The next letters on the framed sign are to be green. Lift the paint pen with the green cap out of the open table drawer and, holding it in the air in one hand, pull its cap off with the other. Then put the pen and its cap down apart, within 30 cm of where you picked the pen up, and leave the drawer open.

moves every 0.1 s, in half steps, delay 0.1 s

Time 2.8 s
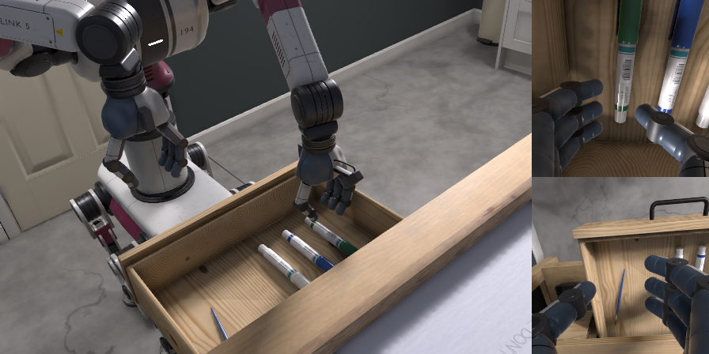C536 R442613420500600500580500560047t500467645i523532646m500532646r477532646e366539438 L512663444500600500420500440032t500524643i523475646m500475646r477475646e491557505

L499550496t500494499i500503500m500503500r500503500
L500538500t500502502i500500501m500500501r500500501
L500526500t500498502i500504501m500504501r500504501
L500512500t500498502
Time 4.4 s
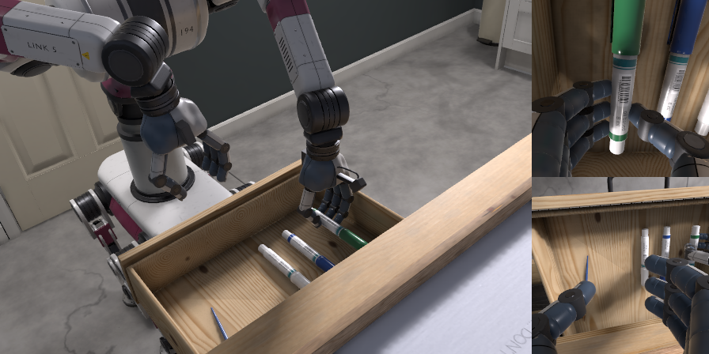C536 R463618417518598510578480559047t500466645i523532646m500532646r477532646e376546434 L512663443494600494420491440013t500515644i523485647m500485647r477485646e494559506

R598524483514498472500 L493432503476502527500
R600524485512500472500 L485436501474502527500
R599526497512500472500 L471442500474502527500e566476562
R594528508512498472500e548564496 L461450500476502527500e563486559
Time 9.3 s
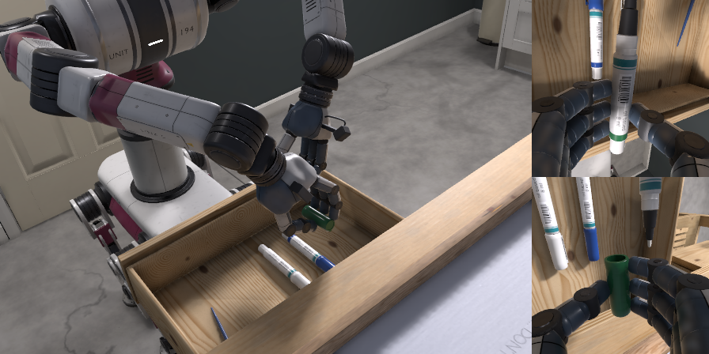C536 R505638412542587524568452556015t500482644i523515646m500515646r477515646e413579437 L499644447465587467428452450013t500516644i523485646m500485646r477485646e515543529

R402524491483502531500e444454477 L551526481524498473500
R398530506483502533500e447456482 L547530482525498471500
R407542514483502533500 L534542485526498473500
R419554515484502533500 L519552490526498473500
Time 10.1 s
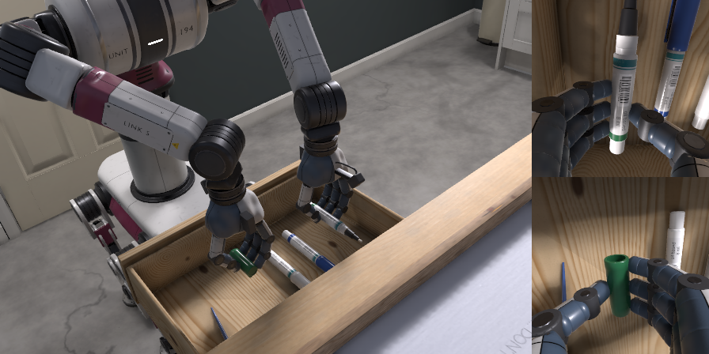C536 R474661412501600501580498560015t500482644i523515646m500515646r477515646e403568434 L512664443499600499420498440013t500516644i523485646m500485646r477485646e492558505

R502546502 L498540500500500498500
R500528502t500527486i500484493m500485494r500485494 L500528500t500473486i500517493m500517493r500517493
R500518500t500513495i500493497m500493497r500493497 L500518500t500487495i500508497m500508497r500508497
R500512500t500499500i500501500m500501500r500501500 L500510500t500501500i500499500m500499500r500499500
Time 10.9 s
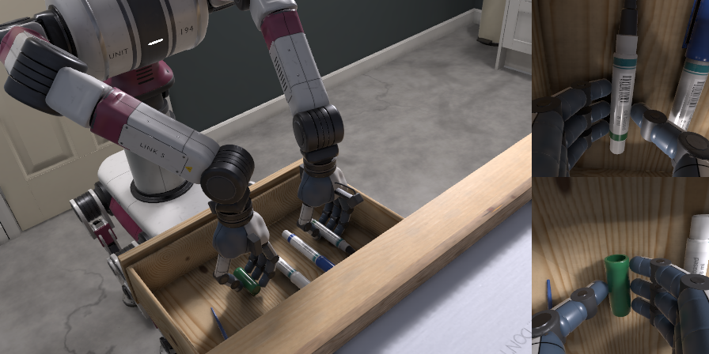C536 R474671412500600500580500559021t500479644i523518646m500518646r477518646e408575435 L512673443500600500420500440019t500519645i523482647m500482647r477482647e491566502

Rt500493500m500509500r500509500 Lt500510500i500491500m500491500r500491500
Lt500510500i500491500m500491500
Rt500498501 Lt500505500i500493500m500493500r500496500
Rt500499501 Lt500502500i500494500m500495500
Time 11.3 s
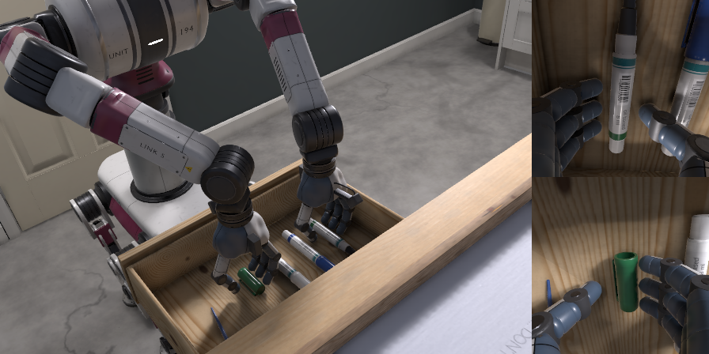C536 R474671412500600500580500559037t500472644i523527647m500527646r477526646e408575435 L511673443500600500420500440037t500528645i523474646m500474647r477474647e491566502

R500498500 L502498500m500496500r500498500
R500490500 L502490500
R500476500 L500476500i500501500m500501500
R500458500 L500458500i500503500m500503500
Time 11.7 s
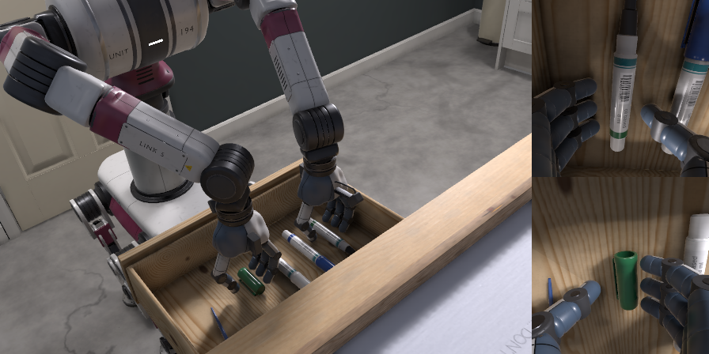C536 R474669412500600500580500559038t500471645i523527647m500527646r477527646e408574435 L512671443500600500420500440042t500529645i523469646m500470647r477472647e491565502

R500442500e488470499 L500440500
R500424500e484462500 L500424500
R496414499e481454504 L501416504
R486412499e475448503 L507412514e504442529
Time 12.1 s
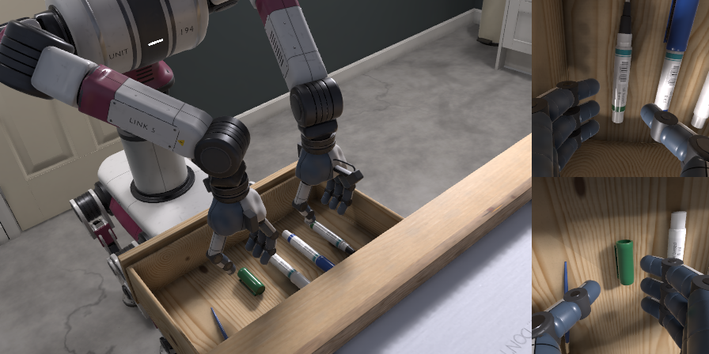C536 R474655412500600500580500559038t500471645i523527647m500527646r477527646e405568435 L512657443500600500420500440039t500529645i523472646m500472646r477472647e489557505

R476422497e467452501 L511420523
R468438495e464462496 L516438528
R470454496 L515454526
R477472495 L510472521
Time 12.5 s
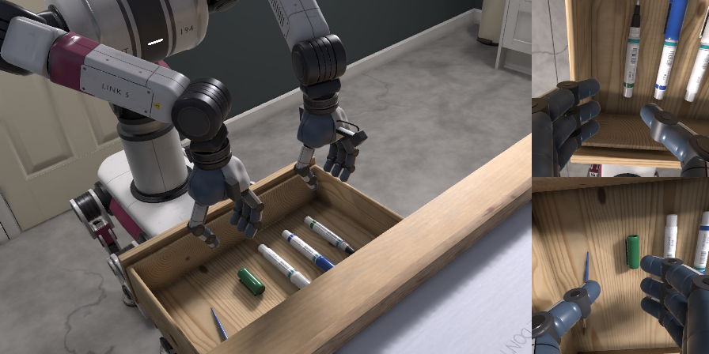C536 R469640411500600500580500559038t500471645i523527647m500527646r477527646e398557435 L514642448500600500420500440039t500529645i523472646m500472646r477472647e490544511

R484486497 L507486514
hold
R500498500
L500498500
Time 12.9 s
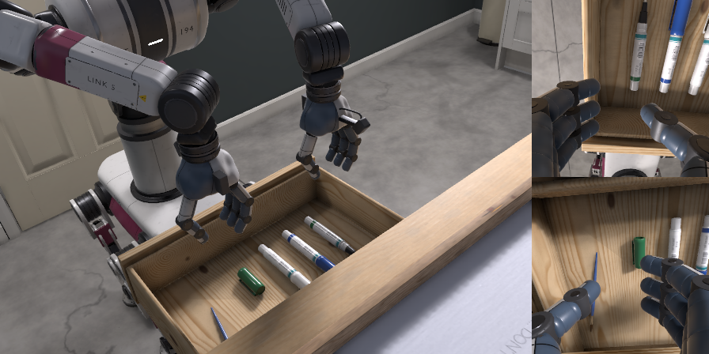C536 R466637410500600500580500559038t500471645i523527647m500527646r477527646e394554435 L515639450500600500420500440039t500529645i523472646m500472646r477472647e490541514

hold
R500500500 L500500500
hold
hold
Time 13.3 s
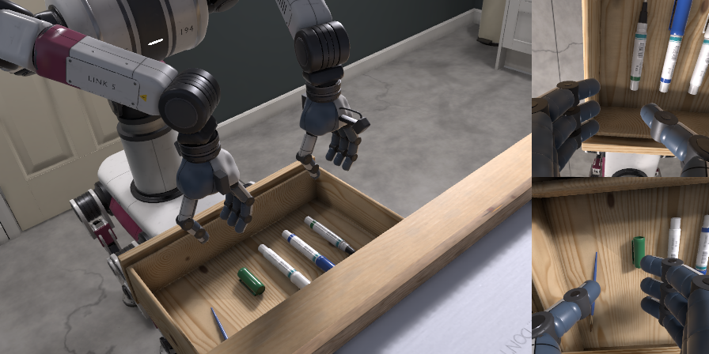C536 R466637410500600500580500559038t500471645i523527647m500527646r477527646e394554435 L515639450500600500420500440039t500529645i523472646m500472646r477472647e490541514

hold
hold
hold
hold
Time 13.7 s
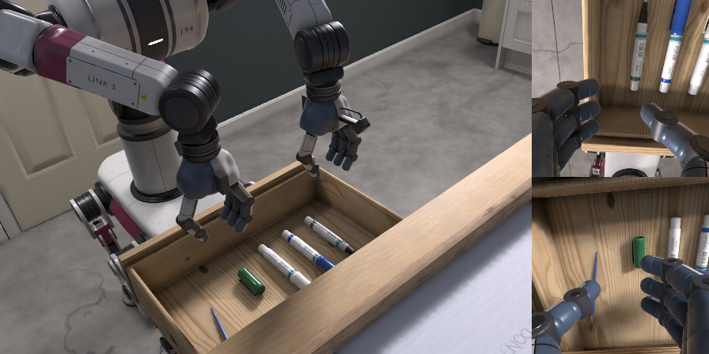C536 R466637410500600500580500559038t500471645i523527647m500527646r477527646e394554435 L515639450500600500420500440039t500529645i523472646m500472646r477472647e490541514

done
